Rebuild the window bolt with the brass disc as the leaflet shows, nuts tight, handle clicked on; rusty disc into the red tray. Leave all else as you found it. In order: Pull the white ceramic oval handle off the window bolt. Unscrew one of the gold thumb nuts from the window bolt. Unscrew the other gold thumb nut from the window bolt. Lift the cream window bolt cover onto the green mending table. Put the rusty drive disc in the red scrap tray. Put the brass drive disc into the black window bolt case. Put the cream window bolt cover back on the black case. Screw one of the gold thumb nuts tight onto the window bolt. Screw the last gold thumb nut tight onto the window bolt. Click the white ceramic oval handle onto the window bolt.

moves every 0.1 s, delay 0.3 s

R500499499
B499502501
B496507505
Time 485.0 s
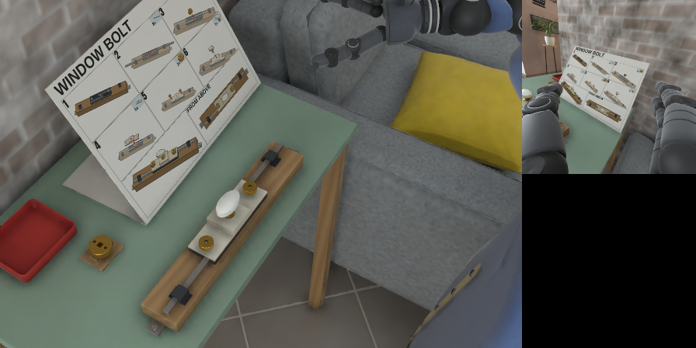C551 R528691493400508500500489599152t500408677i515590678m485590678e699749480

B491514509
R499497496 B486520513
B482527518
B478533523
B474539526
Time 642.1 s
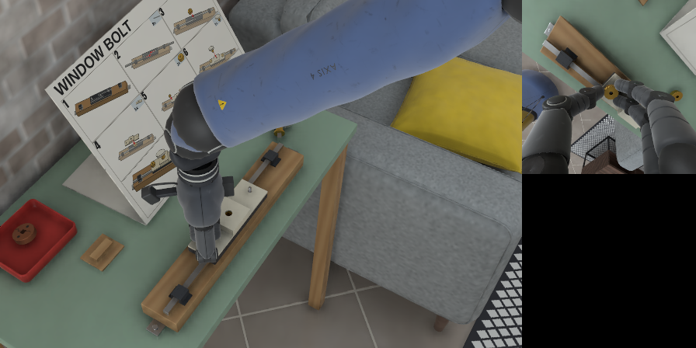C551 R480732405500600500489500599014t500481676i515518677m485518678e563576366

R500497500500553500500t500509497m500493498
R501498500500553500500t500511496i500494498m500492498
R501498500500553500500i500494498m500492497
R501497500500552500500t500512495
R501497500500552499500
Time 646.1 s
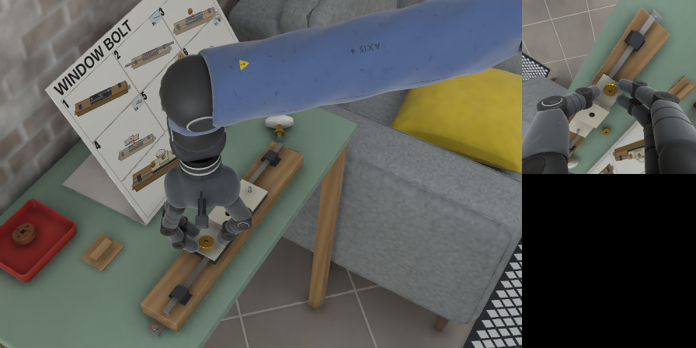C551 R480729406500600500401500483027t500474676i515524677m485524678e586613398

R500498499501450501500
R500498499501450500500
R500498499501450500500i500500501
R500498499500451500500
R500498499500450500500
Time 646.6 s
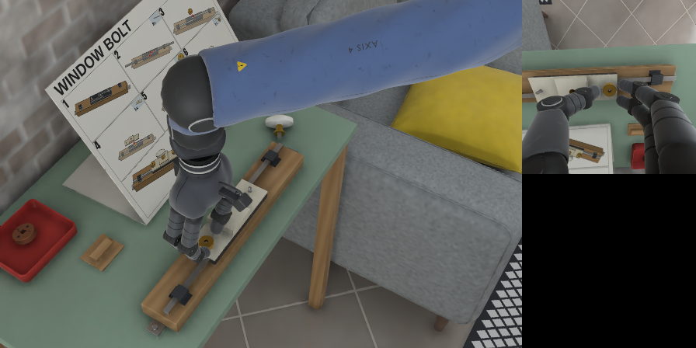C551 R480730406500600500454500411027t500474676i515524677m485524678e584605394

R500498499500449501500
R500498499500448501500
R501498499501448500500
R500498498501448500500
R500498498500448501500
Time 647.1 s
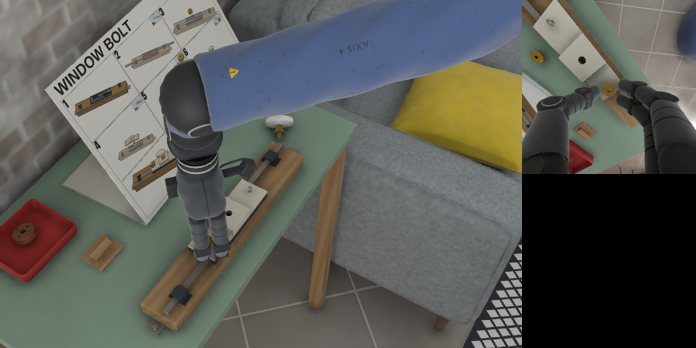C551 R480730406500600499544499410027t500474676i515524678m485524678e580597388

R501498498500448501500e491489489
R501498498500448500500
R500498498501448500500
R500498498500448501500
R501498498500446501500
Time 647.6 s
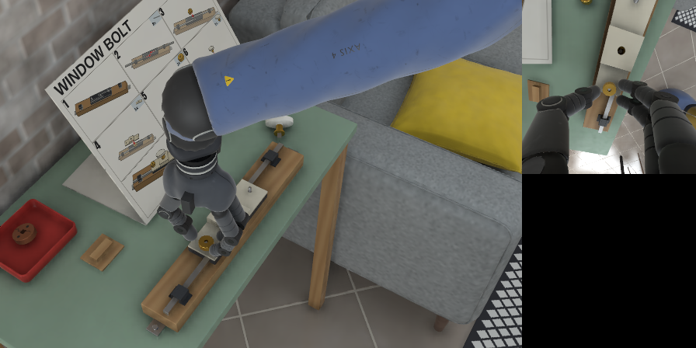C551 R480730406501600500599499485027t500474676i515524678m485524678e575588380

R502498499500446501500
R502500498500446500500
R501502498500446500500t500503500i500496499m500497500
R501503498500446501500t500504500i500494499m500496500
R502504499500446501500t500504500i500495500m500496500
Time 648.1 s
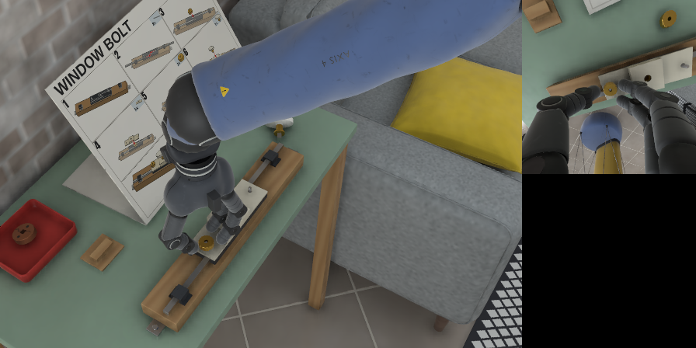C551 R480730406500600500567500574027t500474676i515524678m485524678e567578370

R502502499500462501500t500504500i500496500m500496500
R501500499500483500500t500504500i500501500m500496500
Rt500499500i500499500m500501500
Rt500503499i500496499m500498499
Rt500508497i500492498m500494498
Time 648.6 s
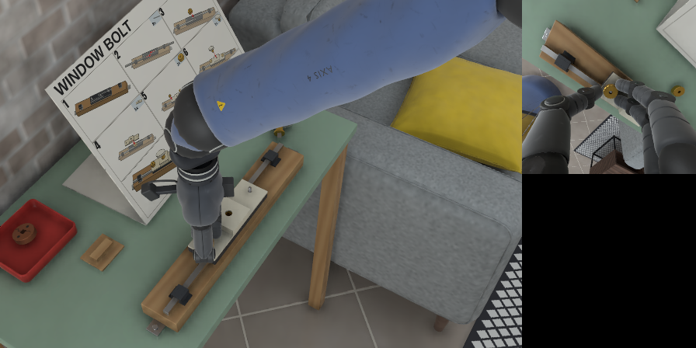C551 R480732405500600500490500599018t500479676i515520678m485520678e560574362

Rt500510496i500491497m500492497
R501498499500501500500t500506498i500494498m500495499
R500498499500516500500t500506498i500494498m500495499
R500498499500538500500
R500498499500551500500t500507498m500494498
R500498499500554500500t500508497i500493498m500493498
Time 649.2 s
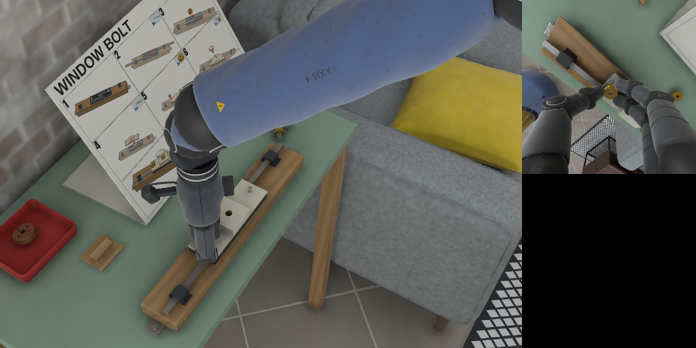C551 R480732405501600500497500600015t500481676i515518678m485518678e561574363

R500498499501553500500t500509496i500492497m500493497
R501498500500552500500t500510496m500493497
R501498500500553500500
R501498500500553500500
R501498499500553499500i500493498
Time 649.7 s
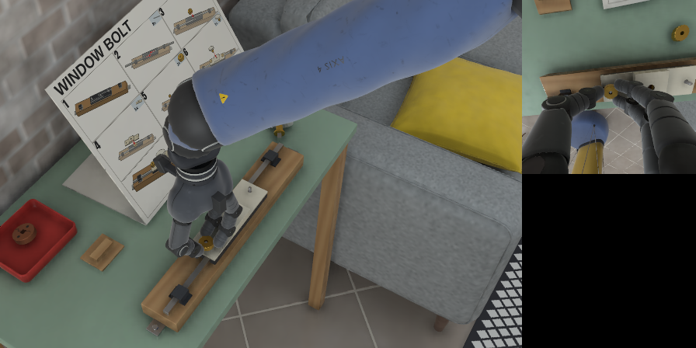C551 R479732406500600500580500560014t500480676i515517677m485517677e570582374

R501498499500553499500
R502498499500553500500
R502498499500553500500
R502498499500553500500
R502498499500552499500
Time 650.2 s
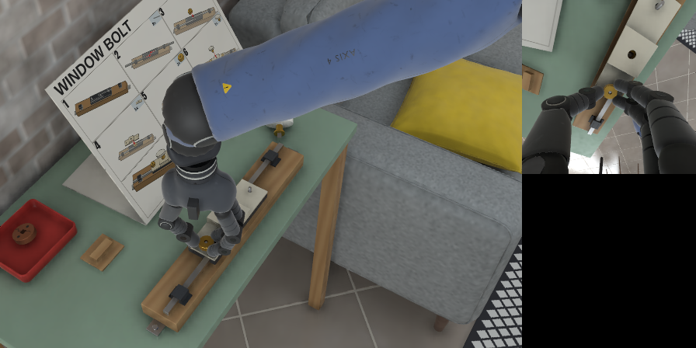C551 R479732406500600500594500467014t500480676i515517677m485517677e576592384

R502498499499547499500
R502498499499529500500
R502498498500511500500
R501498498
hold
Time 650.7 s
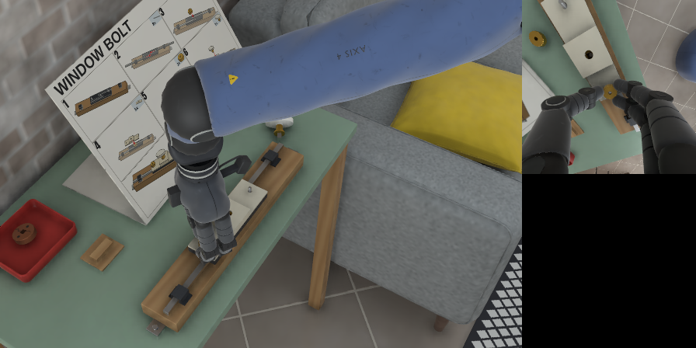C551 R480732406500600499540499408014t500480676i515516677m485517677e581600390

R501498498500501500500t500514494i500492497m500492497
R502498498500513500500t500522491i500486495m500486495
R502499498500525500500t500524489i500484494m500484494
R502499498499531500500m500484494e502516510
R502498498499533500500
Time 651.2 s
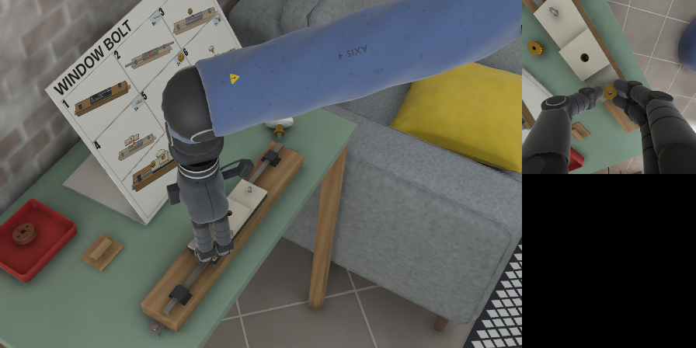C551 R480732406500600500530500405013t500480676i515516677m485517677e581601391

R502499498500533500500
R501499498500533500500m500483493
R501498498500533500500
R501498498500533500500
R501498498499533500500
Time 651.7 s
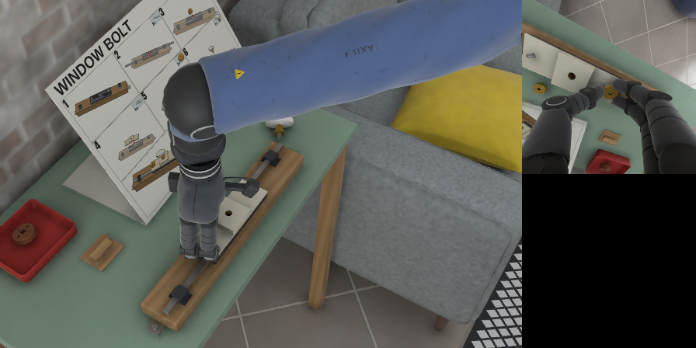C551 R480732406499600500472500404012t500481676i515515677m485517677e584607395

R501498498499533500500
R501499498500533500500
R500499498500532500500
R499498499500524500500i500488494m500480492
R499498500500516500500
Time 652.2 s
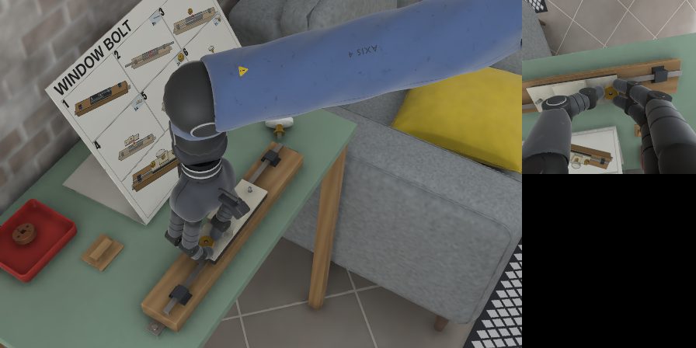C551 R481732406499600500422499437011t500482675i515513677m485519677e586611397

R499498500500512500500i500491496m500479492
R499498500500511500500
R499498500500511500500
R501498499500498500500
hold
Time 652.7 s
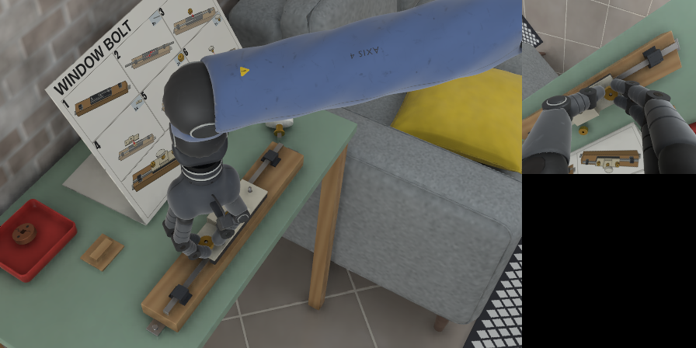C551 R481732405500600500407500464011t500482675i515512676m485519678e586614398

hold
R500498499500500500500
hold
Rt500515494i500494497m500485495
Rt500503499i500499499m500496499
Rt500499500i500501500m500501500
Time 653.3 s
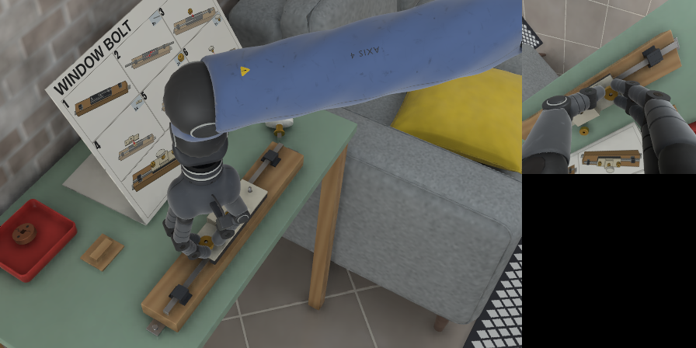C551 R481732405499600500408499462013t500480676i515513677m485520678e586613398

Rt500498500i500502500m500502500
Rt500497500i500503500m500503500
Rt500497500i500504500m500504500
Rt500497500i500504500m500504500
Ri500503500
hold
Rt500499499
Rt500499499i500499500m500501500
Rt500501500i500499500
hold
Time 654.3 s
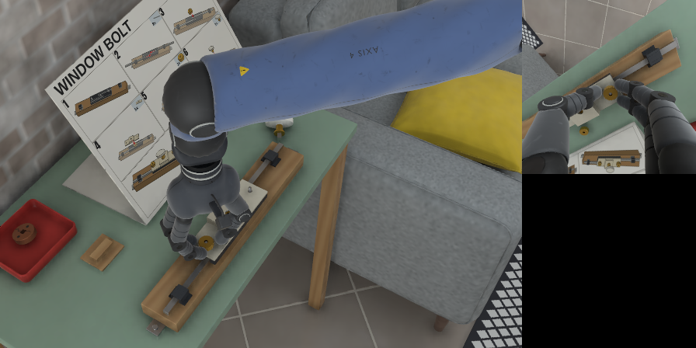C551 R481732405500600500407499462022t500477675i515518677m485526678e586613398

hold
Rt500501500
R501495500500497500500t500497500i500507500m500503500
R501484503500490500500t500496501i500508501
R501476506501481500500t500496501m500501500e499484492
R500481510501469500500m500499500e495480490
R500491514500459500500e492483490
R501498516500454500500i500501500e490488492
R501499517501453500500t500499500
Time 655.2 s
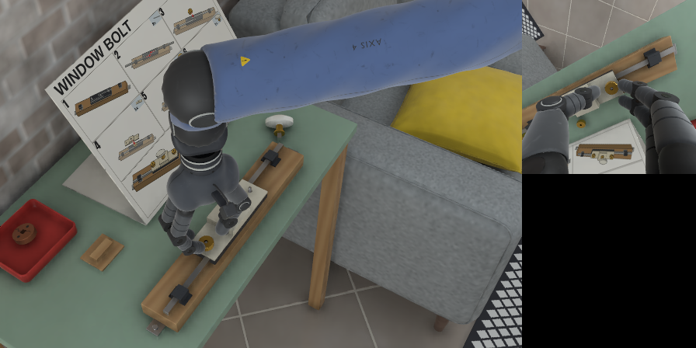C551 R481726408499600500417499444030t500473676i515525678m485528678e586607395

R501497516501453500500
R501497515501453500500
R500498516501453501500
R500498516501453501500
R501498517501452501500
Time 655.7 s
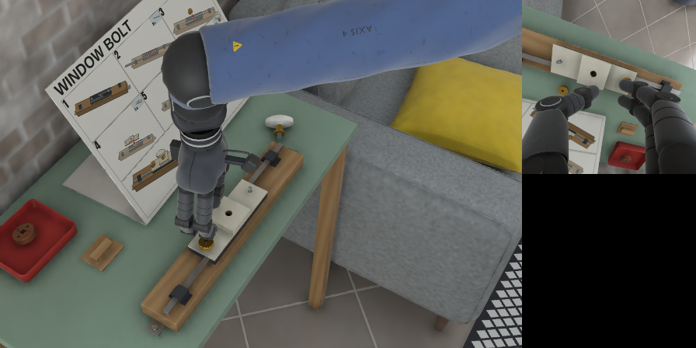C551 R481725417500600499487499401031t500472676i515526678m485527678e582599390

R501498516501451500500
R501498516501451500500
R500498517501450501500
R501499518500449501500
R501498518500449500500
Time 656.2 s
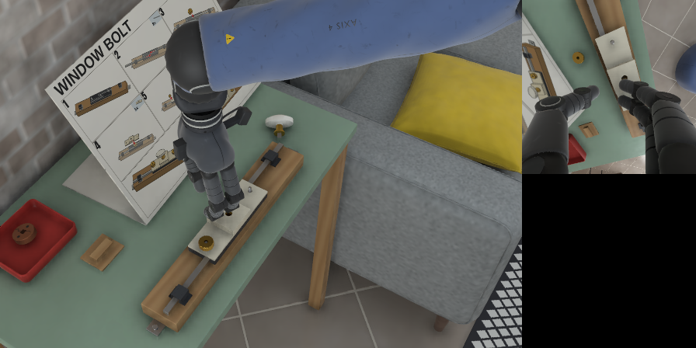C551 R480725426500600500569499427032t500472676i515526678m485527678e575591383

R500498518501448501500
R500498518501447501500
R502499518501447501500
R501503518500447501500
R501509518500447501500
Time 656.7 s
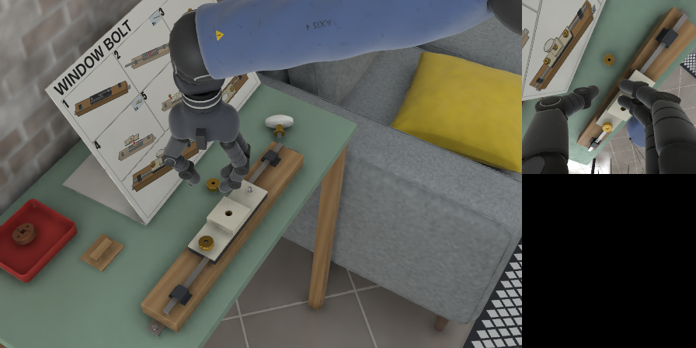C551 R480725436500600500599500514032t500472676i515526678m485527678e564585375

R501518514501459501500e480515503
R501525507501479501500e495524517
R502523502e503525521
R502512500500499500500e502517514
R500500498e499508506
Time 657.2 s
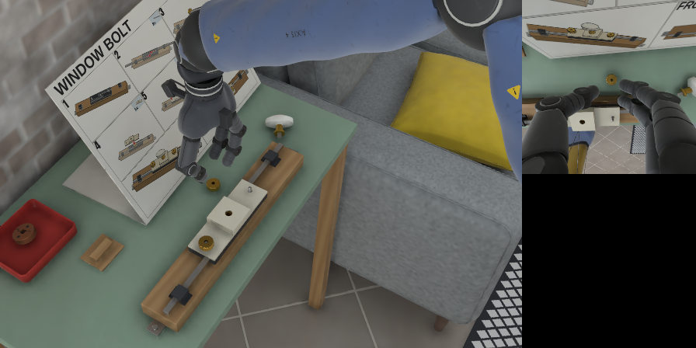C551 R480731445501600500554500584032t500472676i515526678m485527678e555588373

Re497506503
hold
R501503499
R501511499e501516512
R501515498e503520515
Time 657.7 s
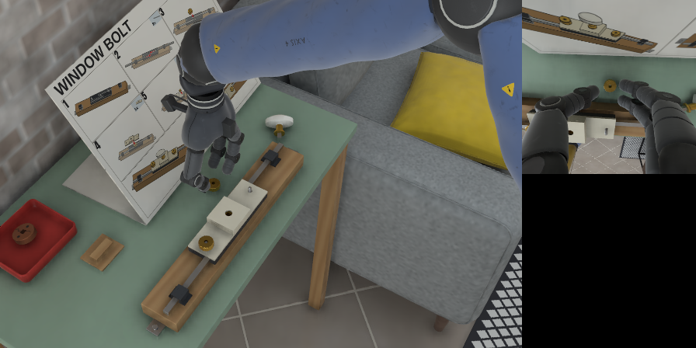C551 R480737445500600500552500585032t500472676i515526678m485527678e556591376

R501514499
R500508499
hold
R500499498t500503500i500497500m500497500
Rt500510500i500490500m500489500
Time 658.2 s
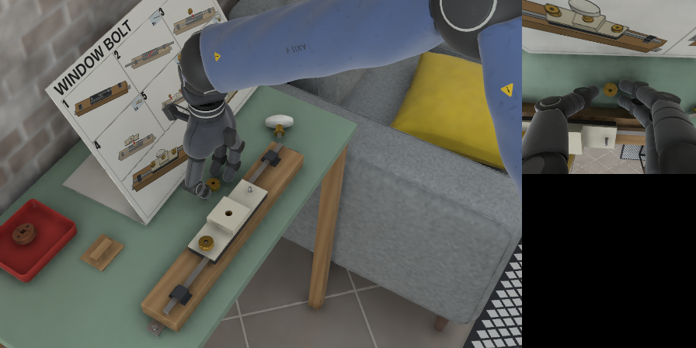C551 R481743445501600499552500585032t500472676i515526678m485527678e557596380

Rt500503500i500499500m500498500
Rt500507498i500496499m500495499
Rt500510497i500493498m500493498
Rt500509497
hold
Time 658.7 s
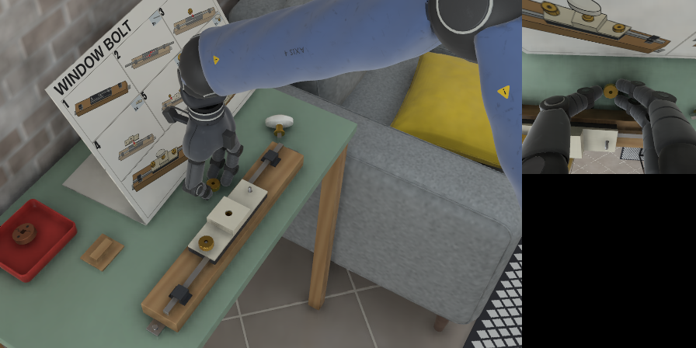C551 R480743445501600500552500585020t500478676i515521677m485521678e557596380

Ri500493498
Rt500506498
R501496499
R501484499
R502469498500499501500
R509456492500494501500
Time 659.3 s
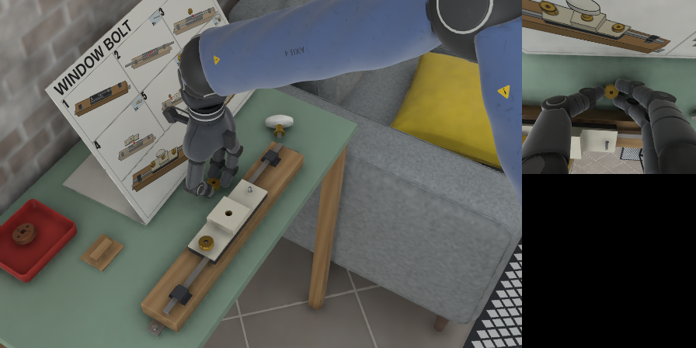C551 R480743445501600500552500585014t500482675i515520677m485518677e557596380

R520452486500487500500e524475491
R533466478501478499500e531475493
R541487473500473499500e529478492
R532504478500478499500
R518510488499487499500
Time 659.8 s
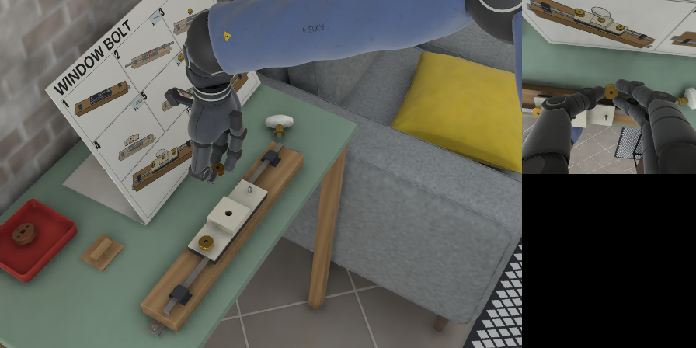C551 R486726441499600500541500591014t500481675i515519677m485518677e569582375

R507508495
hold
R501498498500500500500
hold
R501498499
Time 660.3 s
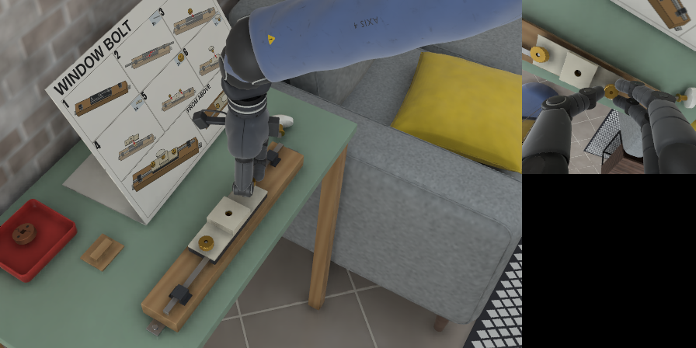C551 R497728434500600500514500599014t500481675i515519677m485518677e574579373

R501499500
R502501500
R502502499
R501502498
R500502498
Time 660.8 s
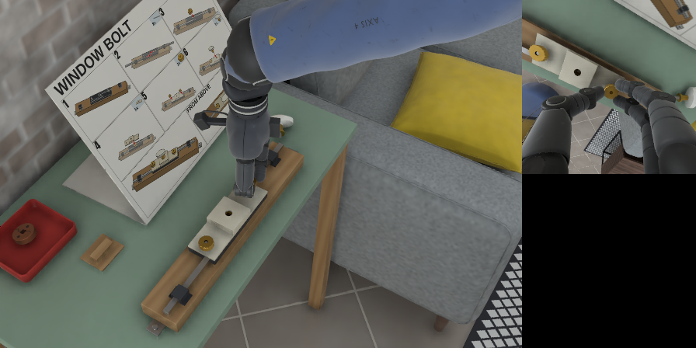C551 R498728434500600500514500599014t500481675i515519677m485518677e575579373

R500502499
R501503499
R501503499
hold
hold
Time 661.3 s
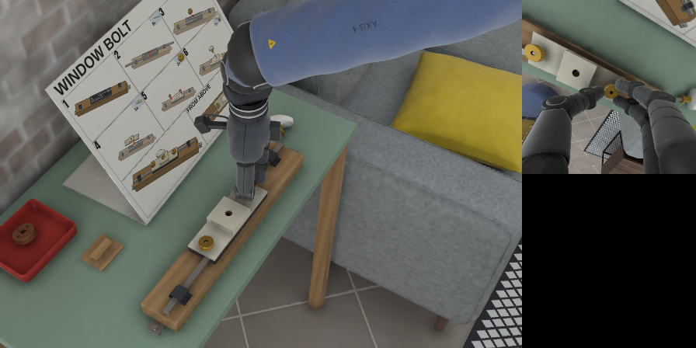C551 R498731434500600500514500599014t500481675i515519677m485518677e574580374

R500499498500523500500t500508498i500492498m500495499
R499499498500545500500t500508497
R499499499500555500500t500508497i500491497m500494498
R499499499500556500500
R499499500500556500500
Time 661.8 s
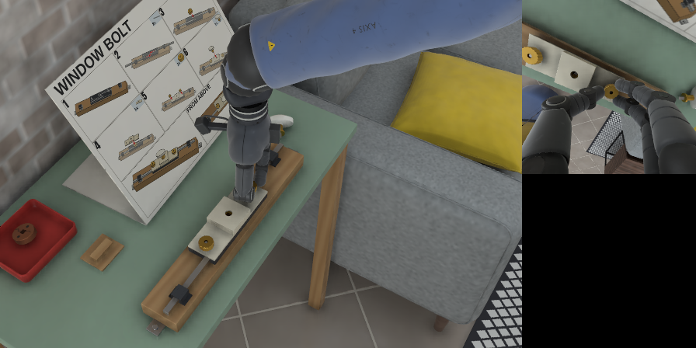C551 R498731434500600500536500593014t500482675i515519677m485518677e577583377

R500499500500556500500
R500499500500555500500
R500499500499554500500
R501499500499553500500
R502498500500553500500
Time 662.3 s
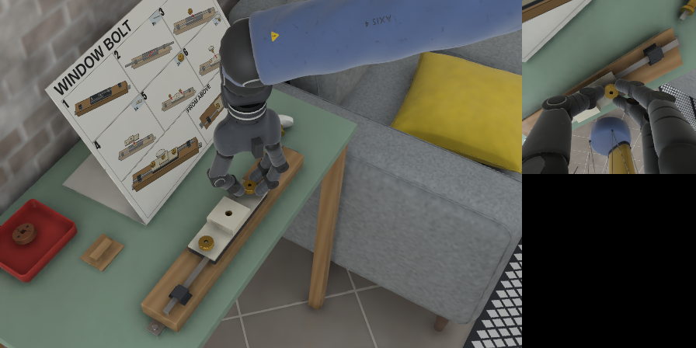C551 R497732434500600500598500519014t500482675i515519677m485517677e587593387

R502498500500554500500
R502499500500554500500
R502499499499553499500
R502498499499552499500
R502498499500551500500
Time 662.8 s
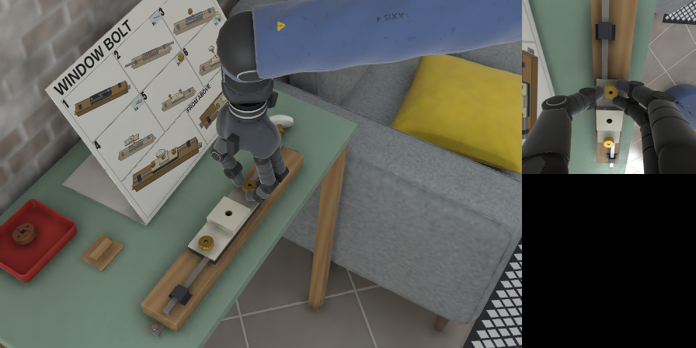C551 R497732435499600500570501429014t500481676i515518677m485517677e594604394

R503498499500551500500
R503498498500551500500
R503499498499551499500
R503498498499550500500
R502498497500550500500t500510496i500494498m500496498
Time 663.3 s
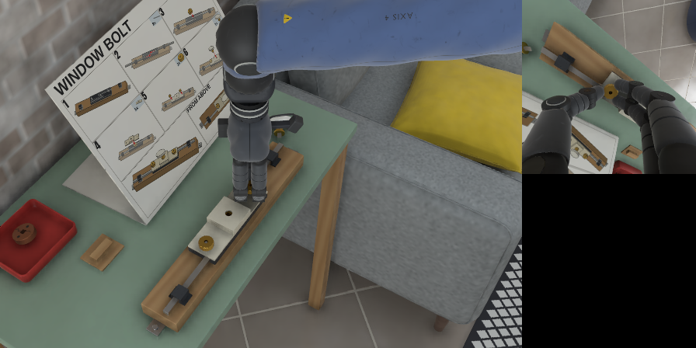C551 R498732435499600500482500402014t500481676i515518677m485517677e598614400

R502498497500550500500
R502498497499549500500
R502498496499549500500e499516506
R501498496500549499500e498514505
R501498497500548499500
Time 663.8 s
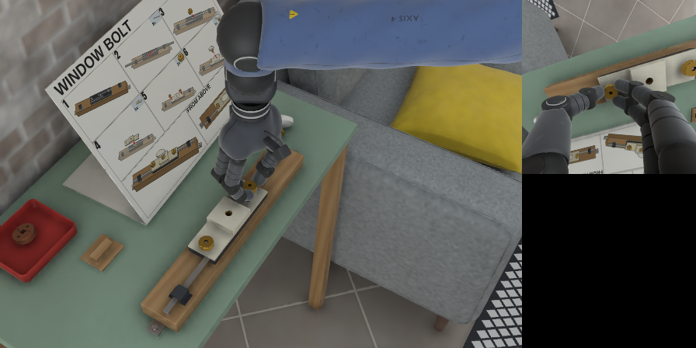C551 R498732435500600500411500455014t500481675i515518677m485517677e601621403

R500498497499548500500
R500498497500549500500
R500498497500549500500t500507498i500493498m500495499
R499498497500549500500t500503499i500497499m500498500
R499498498500548500500t500499500i500501500m500501500
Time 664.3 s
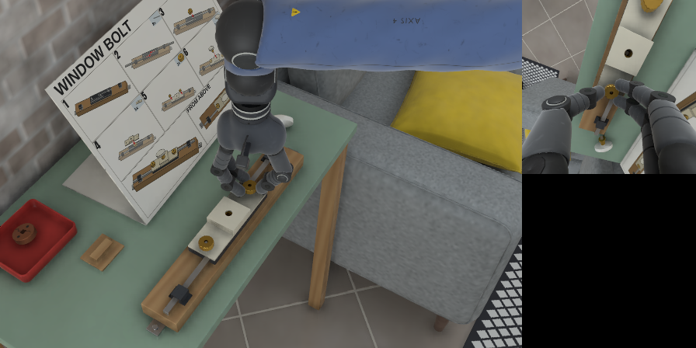C551 R499732434500600500409500542014t500482675i515519677m485518677e602627405

R499498498500540500500t500498500i500502500m500502500
R499498499500518501500t500497500i500503500m500503500
R500496500500493501500
R501494500500470500500
R501492499500455500500
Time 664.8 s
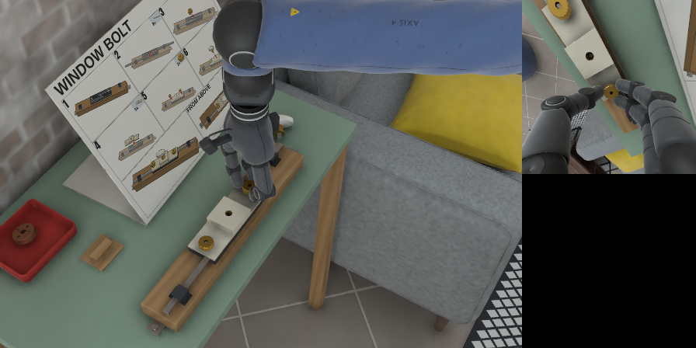C551 R498732434501600500466500594018t500479676i515521677m485520677e602630406

R501493499500450500500
R502494499501450500500t500498500i500501500m500502500
R502496500501450500500t500497500
R501497500500450500500t500497501i500502501
R500497500500450500500m500501501
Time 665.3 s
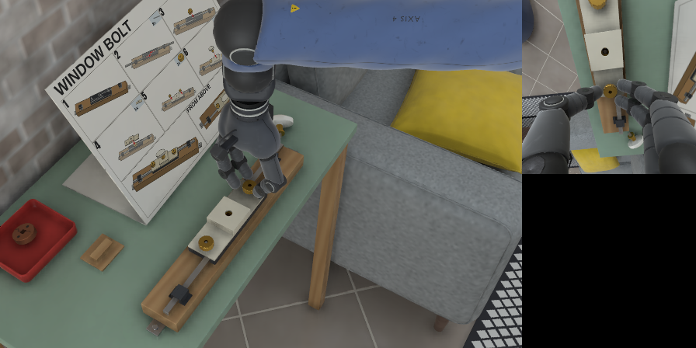C551 R498730434500600500416500554022t500478676i515522677m485522677e601624404

R501498499500450500500m500501501
R502499499500450500500
R500498500501451501500
R500497499501451501500
R500498499501450500500
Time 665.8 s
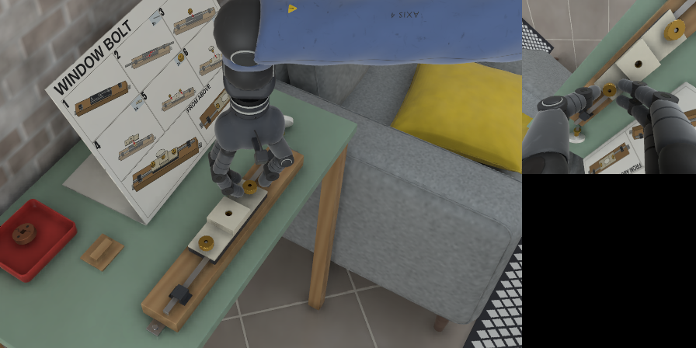C551 R498729434500600500406500465027t500474677i515524678m485524678e600617401

R500498499501450500500
R500498499500450500500
R501498499500449500500
R501498499500449500500
R500498499501449501500
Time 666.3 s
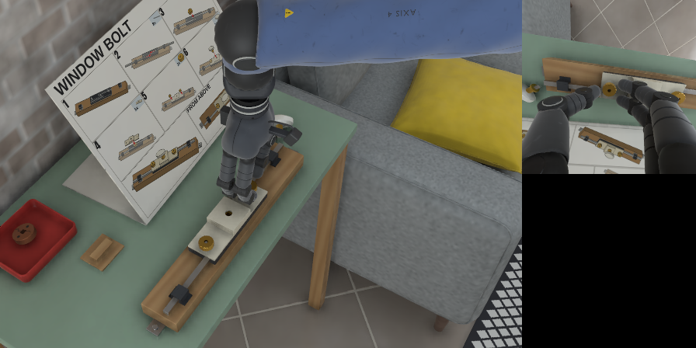C551 R498729435500600500471500404027t500474677i515524678m485524678e597609397

R499498499501448501500
R500498499500447500500
R500498498500447500500
R500498498500446501500
R501498498500446501500
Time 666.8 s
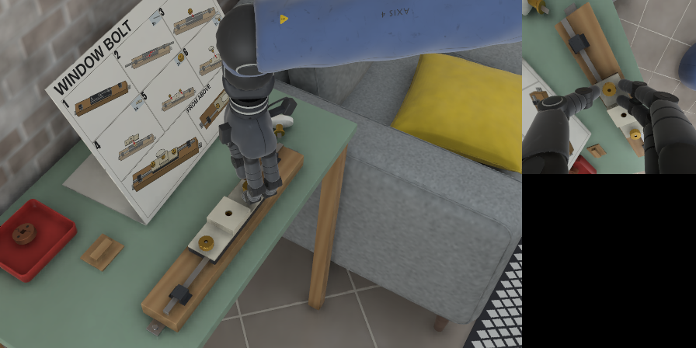C551 R497729435500600500562500421027t500474677i515524678m485524678e592599391

R501498498501445501500
R501498498501446501500
R500497499500446500500
R501499498500445500500
R501501498500444501500t500501500i500499500m500498500
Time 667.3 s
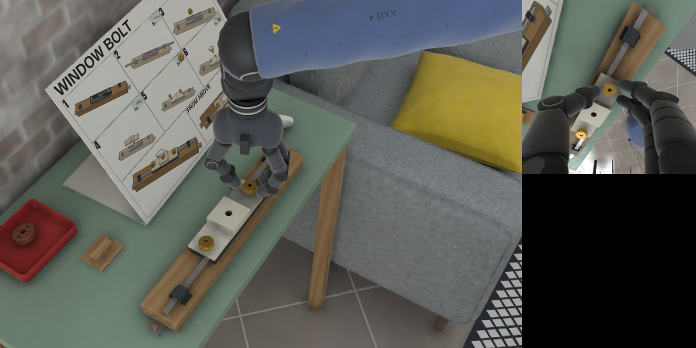C551 R497729434500600500600500509027t500474677i515524678m485524678e584588383

R502503498500443501500t500505500i500495500m500494500
R501504498500443501500t500505500
R501503498500456501500t500505500i500495500m500494500
R501501499500478501500t500501500i500499500m500498500
R501499499500494501500t500503499i500497499m500497499
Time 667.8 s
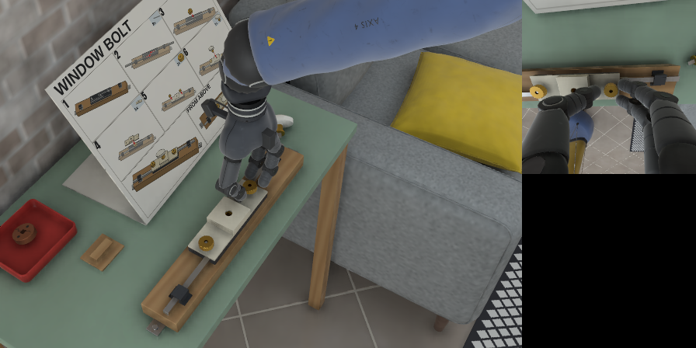C551 R497731434501600500543500590022t500477677i515522678m485521678e572579373

Rt500507497i500494497m500494497
Rt500511495i500492496m500491496
Rt500508497i500494498m500493497
Rt500505498i500496499m500495498
R500497499500512500500
